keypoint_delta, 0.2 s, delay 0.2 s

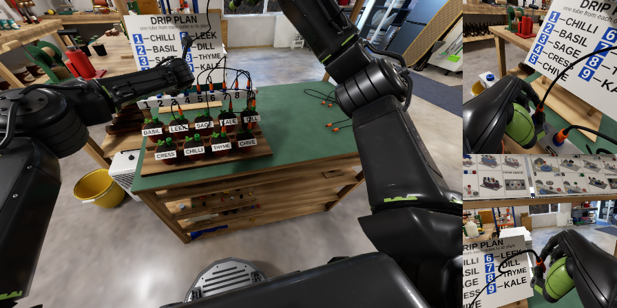R 3 45 647, -55 61 57, 38 -42 82, 2, tips 18 34 106, 18 57 107, 7 45 62, -10 43 56, -22 42 51. L -188 289 625, 24 68 69, 93 3 -36, 2, tips 18 -34 106, 19 -57 108, 7 -45 62, -10 -43 56, -22 -41 51. Base. Camera 491, 0 74 67, 100 0 0

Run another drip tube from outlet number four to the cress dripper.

R499499498503498504499501497t500507497i501493496m500500500r500500500l500500500 L499507499496500502504500499t500494497i501509495m500500500r500500500l501501501 B500500500
